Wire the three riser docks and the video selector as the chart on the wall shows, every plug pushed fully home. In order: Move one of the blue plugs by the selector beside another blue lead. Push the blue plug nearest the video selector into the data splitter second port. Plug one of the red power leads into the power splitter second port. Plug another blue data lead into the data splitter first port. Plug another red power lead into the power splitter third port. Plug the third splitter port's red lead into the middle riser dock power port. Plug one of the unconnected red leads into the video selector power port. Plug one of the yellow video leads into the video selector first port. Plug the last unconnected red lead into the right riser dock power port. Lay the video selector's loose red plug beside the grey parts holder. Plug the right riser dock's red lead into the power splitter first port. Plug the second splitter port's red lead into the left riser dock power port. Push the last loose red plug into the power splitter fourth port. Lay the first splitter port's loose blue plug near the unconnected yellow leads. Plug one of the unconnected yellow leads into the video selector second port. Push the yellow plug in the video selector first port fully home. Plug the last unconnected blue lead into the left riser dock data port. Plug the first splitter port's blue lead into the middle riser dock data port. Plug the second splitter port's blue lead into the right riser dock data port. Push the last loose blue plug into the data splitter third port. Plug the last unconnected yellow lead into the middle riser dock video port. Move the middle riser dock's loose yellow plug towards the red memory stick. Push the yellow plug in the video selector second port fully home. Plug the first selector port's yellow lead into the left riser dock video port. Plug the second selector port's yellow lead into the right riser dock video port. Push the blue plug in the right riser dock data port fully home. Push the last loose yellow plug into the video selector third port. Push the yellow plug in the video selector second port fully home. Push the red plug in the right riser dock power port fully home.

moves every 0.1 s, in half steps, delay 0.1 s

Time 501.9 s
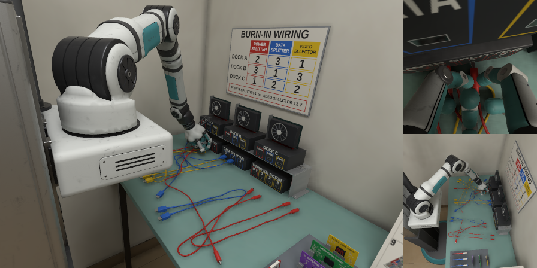C522 R511624517549584523463544418019t500496639i518506640m516522608r512483593l475492608e469489444

R498504494498500502500
R493502493
R491500491
R491498493
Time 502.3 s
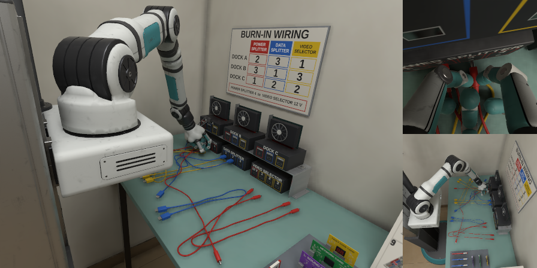C522 R510625516548585522462543418020t500495640i518504641m516522608r512483593l475492608e469489444

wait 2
R500498496
hold
R500496498
R502484500
R504474502502502502500
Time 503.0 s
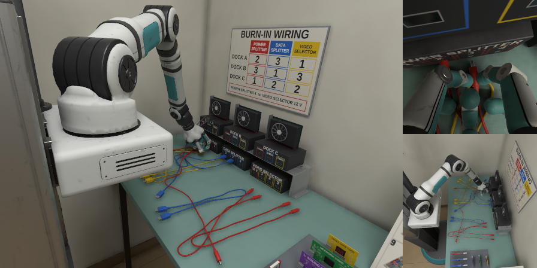C522 R510625516548585522462543418020t500494640i518504641m516522608r512483593l475492608e468488443

R504480502
R506492502
R506498502
R504498500
